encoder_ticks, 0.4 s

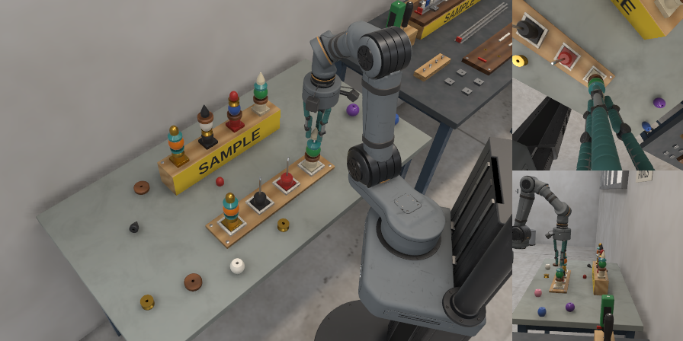R joints 46 6 4 126 -15 59 -114, 329 -315 1012, 0 0 -100, 72 -70 0, 25. Torso joints 768. Base. Camera 276 707 2027, 14 -63 -76, -98 -22 0
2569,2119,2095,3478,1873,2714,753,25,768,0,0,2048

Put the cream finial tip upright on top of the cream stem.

2567,2122,2109,3495,1884,2677,763,20,768,0,0,2048
